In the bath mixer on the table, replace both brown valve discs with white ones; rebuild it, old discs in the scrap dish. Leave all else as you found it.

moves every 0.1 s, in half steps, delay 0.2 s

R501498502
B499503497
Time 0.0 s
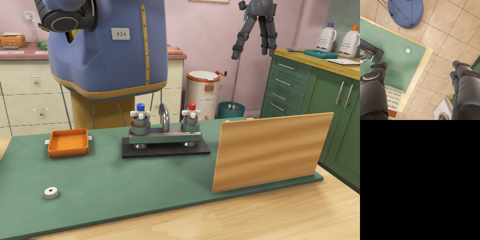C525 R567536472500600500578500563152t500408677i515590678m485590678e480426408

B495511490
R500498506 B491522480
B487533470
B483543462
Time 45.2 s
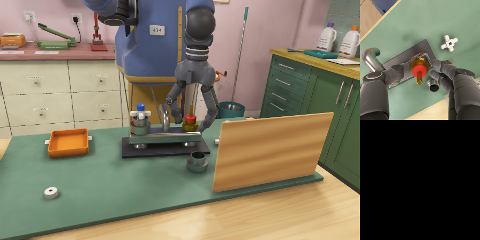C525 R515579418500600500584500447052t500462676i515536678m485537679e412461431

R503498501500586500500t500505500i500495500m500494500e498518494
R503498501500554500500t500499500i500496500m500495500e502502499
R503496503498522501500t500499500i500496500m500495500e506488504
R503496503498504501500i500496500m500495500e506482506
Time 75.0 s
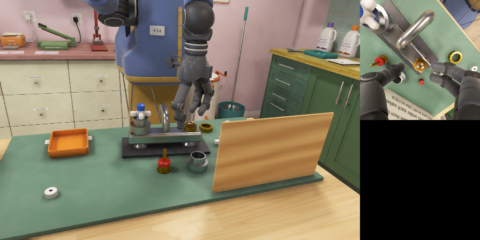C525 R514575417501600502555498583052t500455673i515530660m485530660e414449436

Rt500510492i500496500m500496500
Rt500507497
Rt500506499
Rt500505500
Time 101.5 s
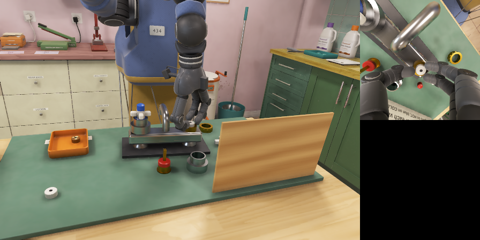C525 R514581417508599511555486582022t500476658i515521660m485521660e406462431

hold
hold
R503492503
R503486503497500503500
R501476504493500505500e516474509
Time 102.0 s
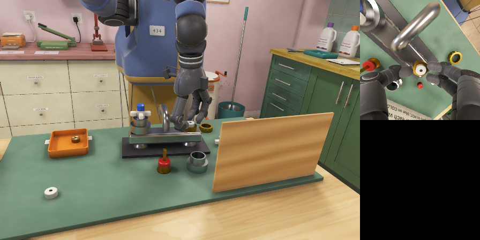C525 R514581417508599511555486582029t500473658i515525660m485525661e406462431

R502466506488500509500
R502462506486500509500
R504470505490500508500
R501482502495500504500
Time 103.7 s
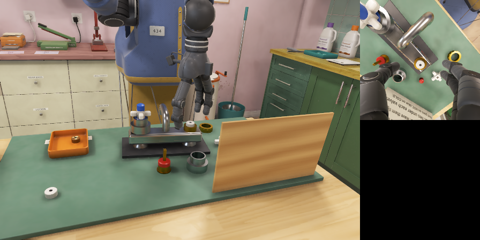C525 R515573417501600502555498583138t500421679i515581680m485581680e412453435

hold
R501496502t500504500i500496500m500495500
R498488494t500512500i500488500m500487500
R491482480t500511500i500489500
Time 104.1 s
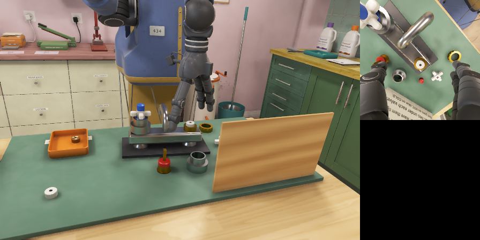C525 R514573417501600502555498583152t500408677i515590678m485591678e412453435

R475480454t500510499i500490499m500490499
R461482429t500507499i500490499m500490499
R453488411t500506500i500489500m500489500e477504502
R451500407500500500500t500506500i500488500m500489500e482508498
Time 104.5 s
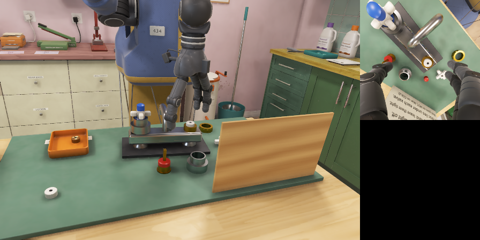C525 R511570410501600502555498583130t500422677i515575678m485575678e409452435

R453514413500500500500t500507500i500488500m500488500e487516494
R460524425t500508500i500488500m500489500
R474528452t500508500i500488500m500488500
R488526479t500508500i500488500m500488500
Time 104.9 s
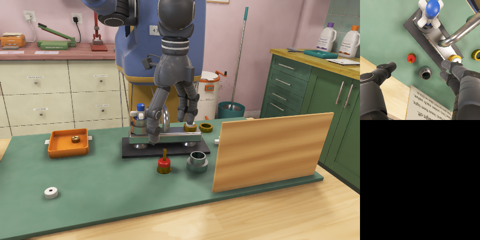C525 R499573389502600503555496583104t500432677i515559678m485559678e405455435

R499514496t500509500i500488500m500488500
Rt500509500i500488500m500488500
R501498504t500510500i500488500m500488500
Rt500509500i500488500m500488500
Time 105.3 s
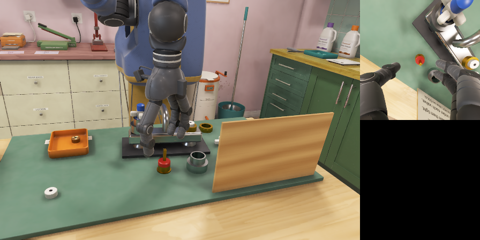C525 R498576385502600503555497583082t500441677i515546678m485546678e405457434

Rt500511500i500488500m500488500
Rt500512500i500495500m500495500
Rt500512500i500496500m500495500
Rt500512500
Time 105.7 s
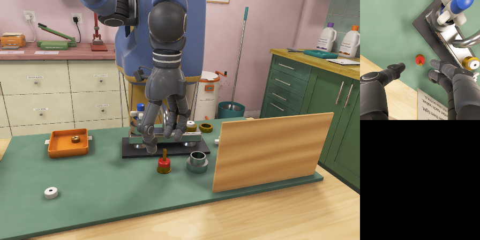C525 R497577385502600503555497583055t500454677i515532678m485532678e404457434

Rt500501500
Rt500503499i500495499m500496499
Ri500499500m500499500
Rt500506499i500498499m500498499
Rt500503500i500501500m500501500
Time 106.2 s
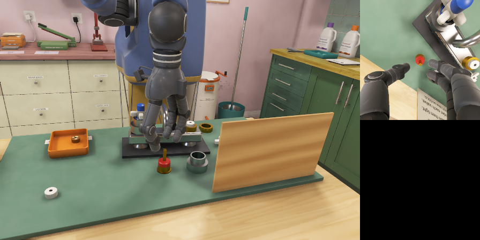C525 R497577385502600503555497583040t500465676i515527678m485527678e404457434

Rt500500501
Rt500502500i500498500m500498500
Rt500501500i500500501m500501500
Rt500504499i500498500m500498500
R503502501t500501500i500502500m500502500
R503512501i500502500
R501526504
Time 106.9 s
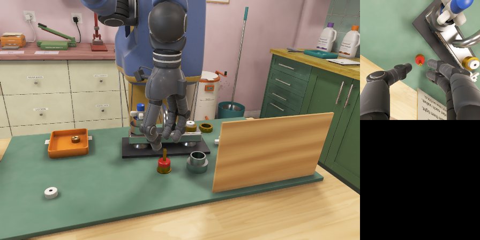C525 R497577385502600503555497583035t500469676i515527678m485527678e404457434

R501544504
R501552504
R501550502e506530487
R501540502
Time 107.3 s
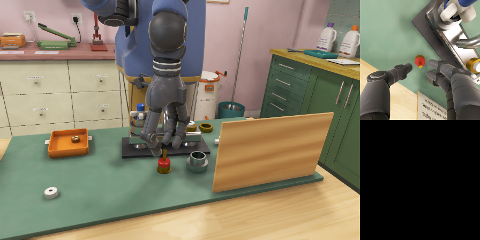C525 R498584385502600503555497583036t500470676i515528678m485528678e405463431

R501526504
R501514504
hold
hold
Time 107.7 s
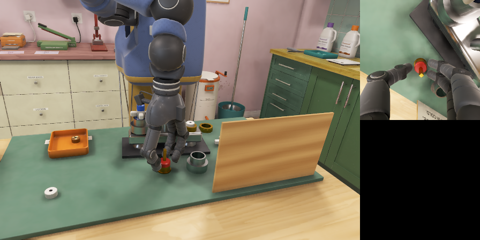C525 R498592385501600503555497583036t500470676i515528678m485528678e406465430

Rt500504500i500496500m500497500
Rm500496500
Rt500504500i500495500
Rt500504500i500496500m500496500
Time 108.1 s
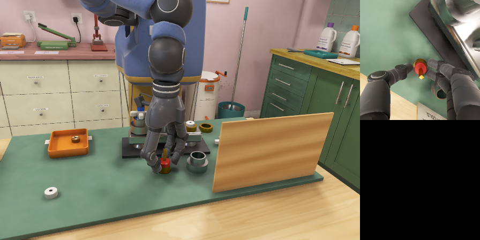C525 R498593385502600503555497583031t500473676i515526678m485526678e406466430

Rt500504500i500496500m500496500
Rt500499500i500496500m500496500
Ri500500501m500496500
Rt500503499i500498499m500499499
Rt500510498i500495498m500496499
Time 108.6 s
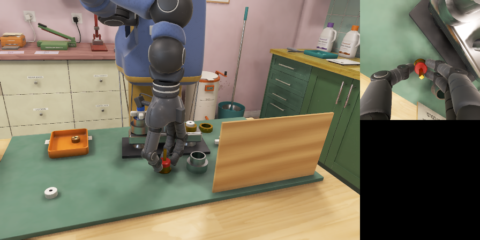C525 R498593385502600503555497583024t500475677i515522678m485522678e406466430

Rt500511497i500493497m500495498
R501494502m500494498
R501484502t500509497i500492498m500492498
R504470505
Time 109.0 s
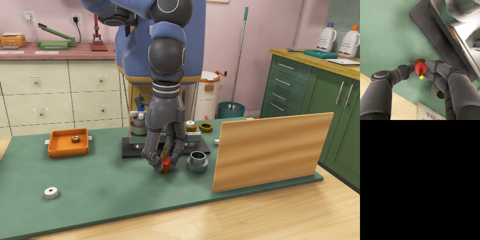C525 R498593385502600503555497583022t500477676i515521678m485522678e406466430

R511452519
R519440536t500510497
R531434557t500511496i500491497m500491497e505464513
R540436575502500499500t500513496i500490497e509462514
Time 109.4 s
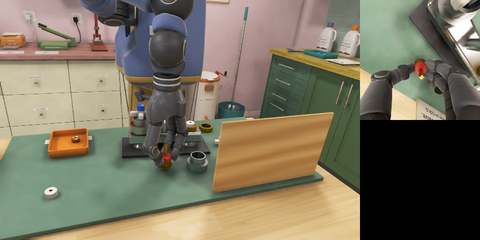C525 R498588387502600503555497583021t500477676i515521678m485521678e405463431

R545440584i500490496m500490496
R545446584t500513495i500489496
R542458580
R539468573
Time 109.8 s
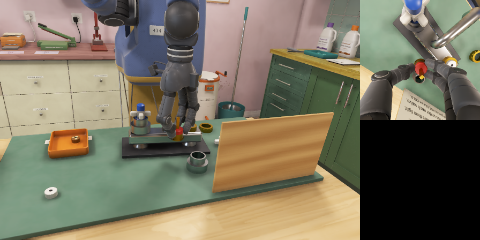C525 R506575401502600502555497583021t500477676i515521678m485521678e406455434

R529484556
R519498534e513498500
R507502514
R502498506
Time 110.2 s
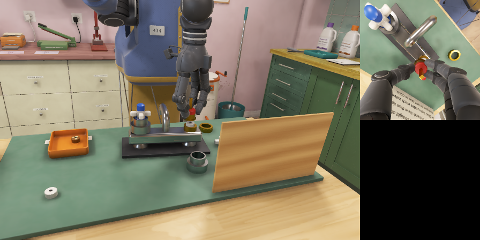C525 R514568416502600503555497583021t500477676i515520678m485521677e410451436

hold
hold
hold
R503500501
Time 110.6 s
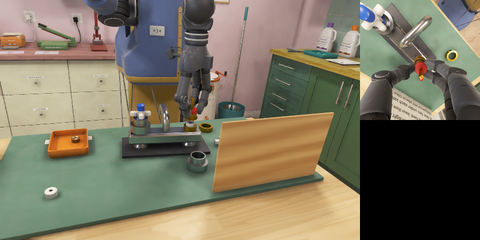C525 R514569417502600503555496583021t500477676i515520678m485521677e410451436

R503502501
R501506502
R501506504
R501506504
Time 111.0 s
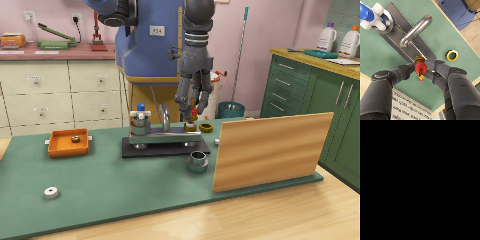C525 R515570417502600503555496583021t500477676i515520678m485521677e411451435

R501506504
R501508502
R501508502
R501508502
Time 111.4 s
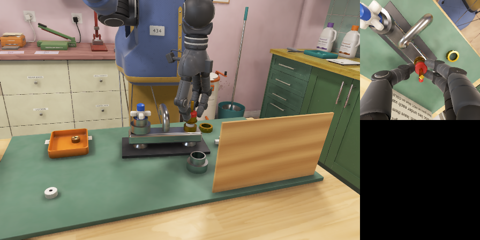C525 R514572417502600503555496583021t500477676i515520678m485521677e411452435

R501506504
R501506504
R503506501
R503504501
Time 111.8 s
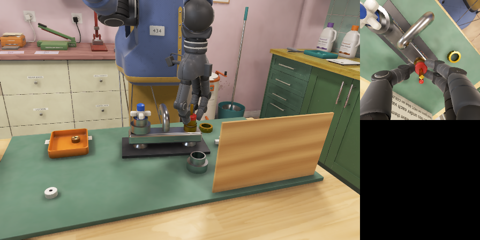C525 R514574417502600503555496583021t500477676i515520678m485521677e411454434

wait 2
Rt500507498i500495499m500495499
Rt500501500i500499500m500500501
Rt500499500i500501500m500501500
Rt500497500i500503500m500502500
Rt500496500i500504500m500504500
Rt500495500i500506500m500506500
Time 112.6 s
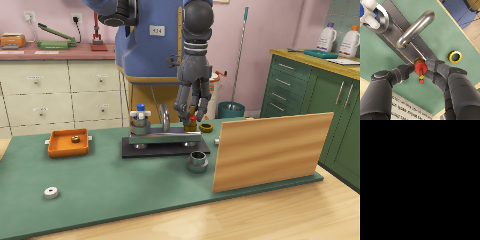C525 R515575417502600503555496583024t500476676i515522678m485522678e411455434

Ri500505500
hold
Rt500499500
hold
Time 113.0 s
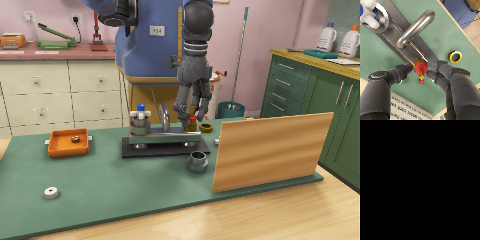C525 R515575417502600503555496583035t500471676i515528678m485528678e411455434

R501490502
R501478502
R501454504498498501500t500492500i500508500m500508500
R505428507498494501500e499460520
R507418514500486500500e503450525
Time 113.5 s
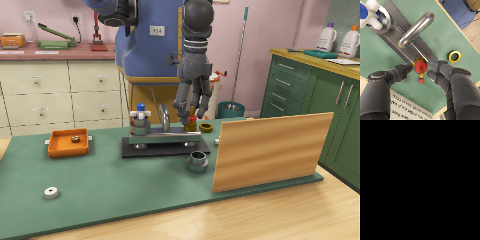C525 R514571417502600503555496584039t500468677i515530678m485530678e410452435

R514426527501478502500
R523454540499474503500t500499500
R531490555498470501500
R537524565498466501500
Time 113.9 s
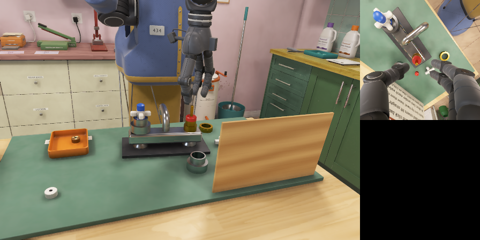C525 R517556422501600502543497590051t500462677i515536678m485536678e412442440

R539550573498462501500
R539568573498458501500e551522483
R536578570500456500500e553530481
R531582561500458500500e550536480
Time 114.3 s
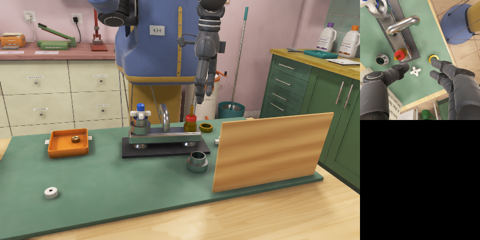C525 R524564434500600501520499598052t500462677i515536678m485536678e419443439

R525580551499464498500e546542479
R517568536499474498500
R510548522500486500500
R506526511
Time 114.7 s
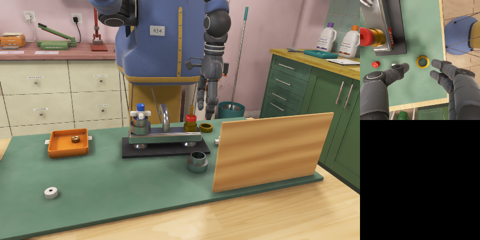C525 R530581446500600500491500600052t500462677i515536678m485536678e431449435

R504508505
R501500504499500498500
R501498502
hold
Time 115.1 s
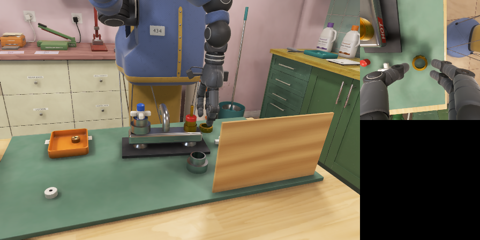C525 R531587447500600500488500599052t500462677i515536678m485536678e434453433

hold
hold
R501506502
R501514502
R501526502
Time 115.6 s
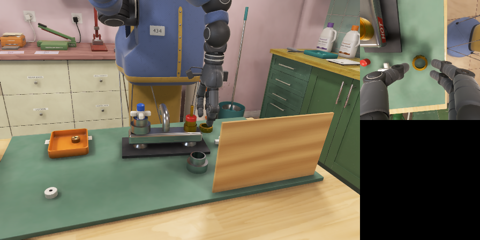C525 R531587447500600500487500599052t500462677i515536678m485536678e434454433

R503530501
R501528502
R501518502t500504500i500495500m500496500
R501508504t500505500m500495500
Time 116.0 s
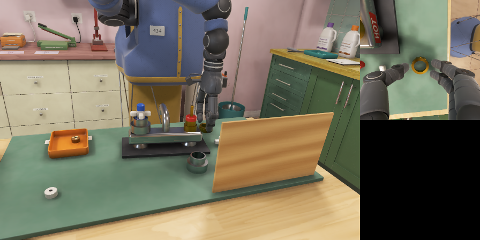C525 R531594447500600500487500599052t500462677i515536678m485536678e435458431

Rt500505500i500495500m500495500
Rt500505500i500495500m500495500
Rt500505500i500494500m500495500
Rt500501500i500499500m500499500
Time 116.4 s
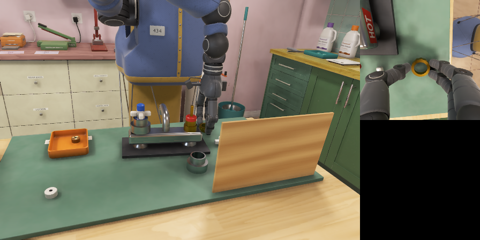C525 R531595447500600500487500599041t500467677i515531678m485531678e435459430

Rt500507498i500494498m500495499
R501498502t500515495i500489496m500490497
R501496502t500521493i500484495m500485495
R501484502m500486496e498488505
R500466500500498500500m500486496
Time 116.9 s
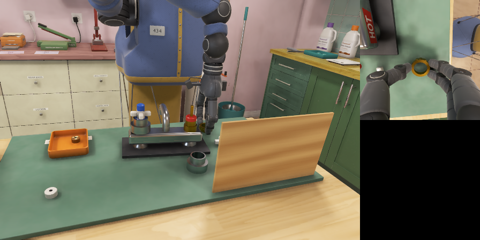C525 R531595447500600500487500599038t500469676i515529678m485529678e435459430

R493442488500488500500
R486422473500476500500
R478410457500464500500e455440529
R473406448501456502500
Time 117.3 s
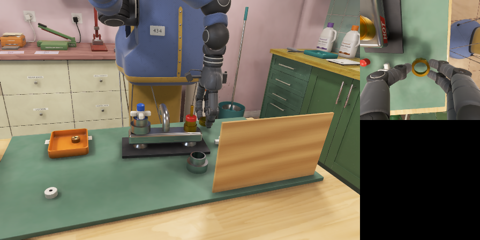C525 R529586445500600500481500598037t500469676i515529678m485529678e433454433

R471406443501452502500
R469412437500452500500
R465420434498454501500e461454533
R465430434498456501500e470458530
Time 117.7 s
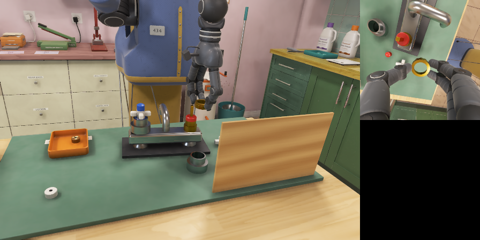C525 R523567433500600501451500587037t500469676i515529678m485529678e423441439

R471456443498466501500e481476518
R478486457498476501500e489496504
R487512475501486502500e498510494
R496520489e503514490
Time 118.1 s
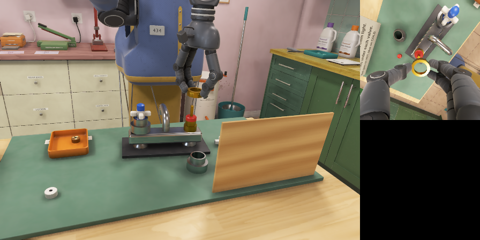C525 R516555420500600500429500570037t500469676i515529678m485529678e415433445

R499514498498498501500
R501504504
hold
hold
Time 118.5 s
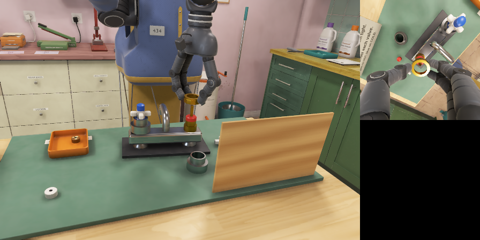C525 R515559417500600500425500566037t500469676i515529678m485529678e415434445

hold
hold
hold
R503508501
R503520501
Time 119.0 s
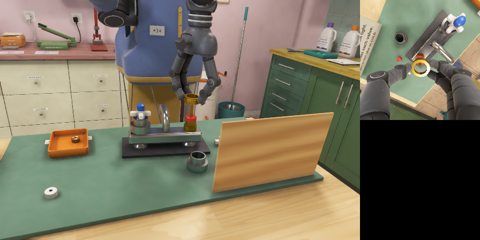C525 R515559417500600500425500566037t500469676i515529678m485529678e415434445

R503534501
R503542503
R503540503
R501534504
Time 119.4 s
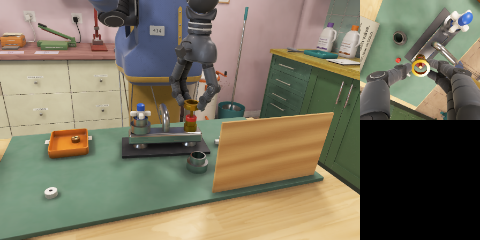C525 R515564417500600500425500566037t500469676i515529678m485529678e416437443

R501528504
R501528504e505518490
R501524502e505514492
R501520502
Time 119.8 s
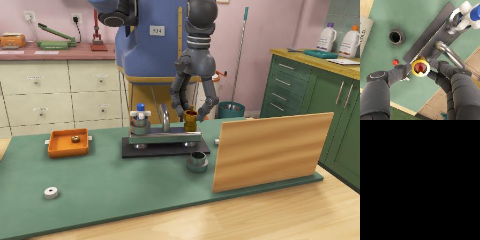C525 R515572417500600500425500566037t500469676i515529678m485529678e417442440

hold
R501502504
hold
hold
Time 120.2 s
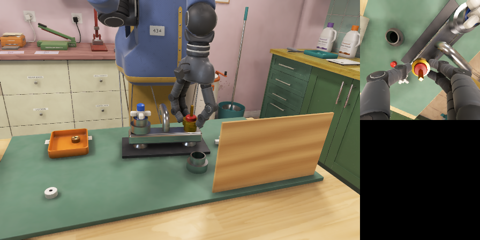C525 R515576417500600500425500566037t500469676i515529678m485529678e418444438

hold
R501500502
R501504502
R501506502
R501506502
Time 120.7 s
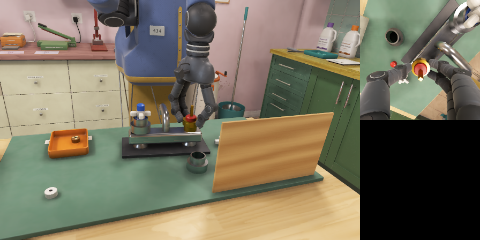C525 R515577417500600500425500566037t500469676i515529678m485529678e418444438

R501506504
R501504504
hold
hold
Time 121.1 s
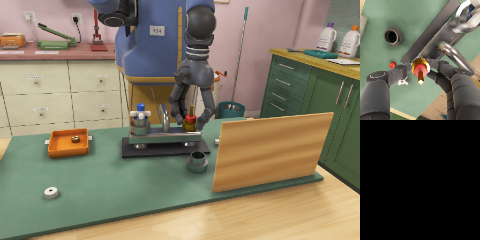C525 R515578417500600500425500566037t500469676i515530678m485529678e418445438

R501500502500540500500
R501500502500582500500e491528486
R501500502500598500500
R501500502501600502500
R501500502501600502500e493530486
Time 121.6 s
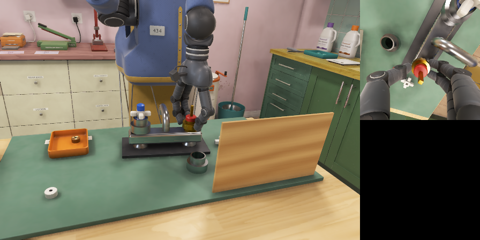C525 R515578417500600500447500585037t500469676i515529678m485529678e416448436

R501500504500598500500
R499498504500600500500e490528489
R499498504500600500500
R501498504500598500500
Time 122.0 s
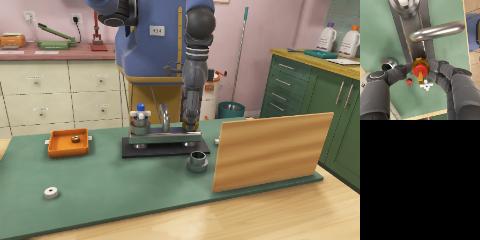C525 R515578417500600500516500599037t500469676i515529678m485529678e414453434

R501500504500598500500e493528488
R501498504500600500500
R502498506500600500500
R502498506500598500500e495528491
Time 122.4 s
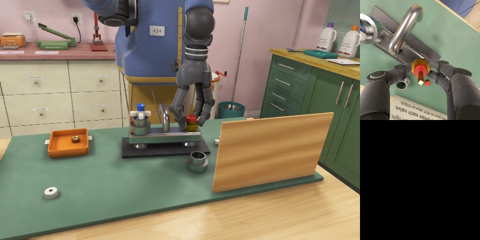C525 R515579417500600500578500563037t500469676i515529678m485529678e412459432

R501498504500598500500
R504498505500598500500e495524491
R504498505500598500500
R504498505500600500500e495524491
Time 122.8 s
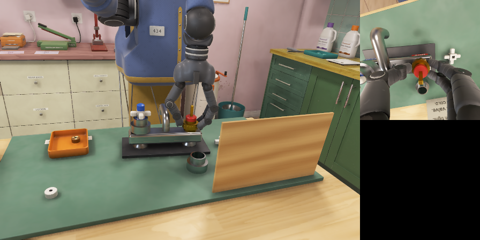C525 R514578417500600500600500495037t500470676i515529678m485529678e411463430

R504498505499598498500
R504498505499598498500e494524494
R503498503500588500500
R503498503500550500500
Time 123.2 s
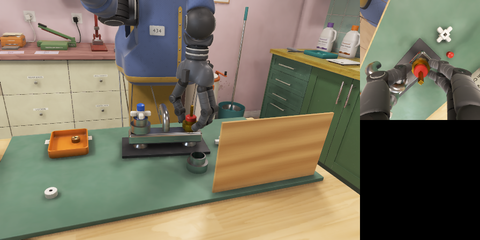C525 R515579418500600500571500430037t500470676i515529678m485529678e410468428

hold
hold
R503498503t500518494i500486496m500487496e501492502
R503498503500494500500t500508498i500494499m500494499e504482505
